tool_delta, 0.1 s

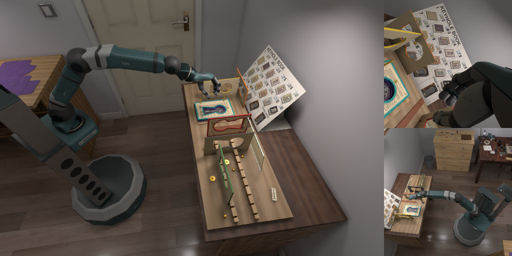R 84 593 697, 37 90 -22, 89 -28 35, 20, tips 15 29 125, 24 64 125, 6 64 125. Base. Camera 811, -1 77 63, 100 2 0

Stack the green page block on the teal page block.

R500500500500500500500t499500499m500500500 B499500495
